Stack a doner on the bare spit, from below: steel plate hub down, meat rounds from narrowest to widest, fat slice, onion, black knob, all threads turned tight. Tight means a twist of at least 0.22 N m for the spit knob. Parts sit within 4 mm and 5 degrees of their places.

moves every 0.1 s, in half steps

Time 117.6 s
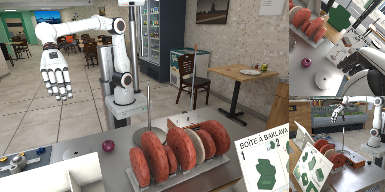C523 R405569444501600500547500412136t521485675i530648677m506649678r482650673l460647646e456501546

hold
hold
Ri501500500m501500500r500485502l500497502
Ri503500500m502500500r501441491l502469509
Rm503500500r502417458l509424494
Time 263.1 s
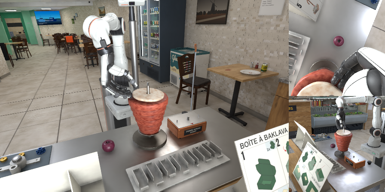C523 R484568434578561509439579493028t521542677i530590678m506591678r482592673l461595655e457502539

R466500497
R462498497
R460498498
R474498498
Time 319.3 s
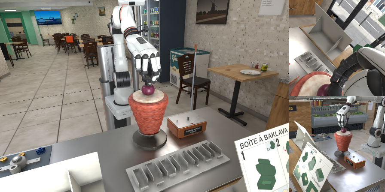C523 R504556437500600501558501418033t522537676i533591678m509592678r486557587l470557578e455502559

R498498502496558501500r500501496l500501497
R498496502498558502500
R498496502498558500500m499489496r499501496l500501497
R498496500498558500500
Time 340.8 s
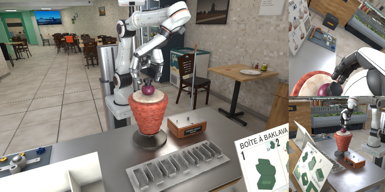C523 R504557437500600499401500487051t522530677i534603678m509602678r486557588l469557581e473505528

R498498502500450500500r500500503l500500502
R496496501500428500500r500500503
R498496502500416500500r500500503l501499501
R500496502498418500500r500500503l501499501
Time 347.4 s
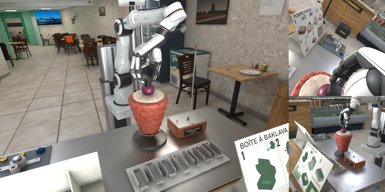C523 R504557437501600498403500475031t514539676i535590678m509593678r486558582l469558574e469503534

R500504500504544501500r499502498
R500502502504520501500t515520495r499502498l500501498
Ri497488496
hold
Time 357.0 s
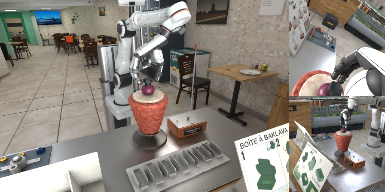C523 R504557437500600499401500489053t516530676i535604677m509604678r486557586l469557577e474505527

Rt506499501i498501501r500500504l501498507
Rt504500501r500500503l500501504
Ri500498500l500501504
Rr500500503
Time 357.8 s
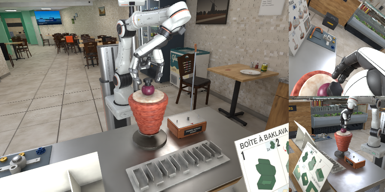C523 R504557437500600500401500489061t522525677i534608678m509608678r486557594l470555585e474505527

Ri500506500
hold
hold
R498498502
R498484502
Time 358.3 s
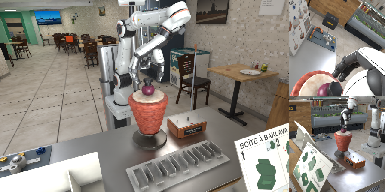C523 R504557437500600500401500489070t521521677i534612678m509612678r486557594l470555585e474505527

R498466502
R498454502
R498450502
R498446502
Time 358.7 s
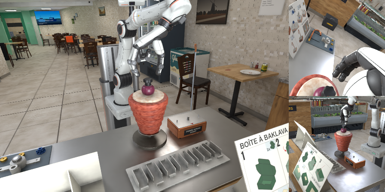C523 R504547437500600499401500489070t521521677i534612678m509612678r486557594l470555585e474506526

R498444502
R496450501
R496472499498500498500
hold
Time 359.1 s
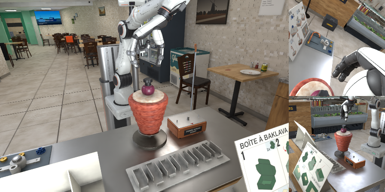C523 R504539437501600498401501489070t521521677i534612678m509612678r486557594l470555585e476506525

hold
hold
hold
hold
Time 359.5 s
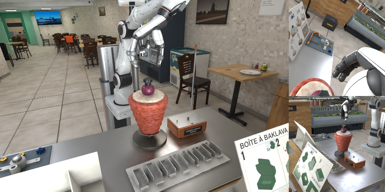C523 R504539437501600499401501489070t521521677i534612678m509612678r486557594l470555585e476506525

hold
hold
hold
hold
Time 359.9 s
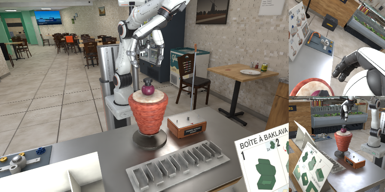C523 R504539437501600499401501489070t521521677i534612678m509612678r486557594l470555585e476506525

done
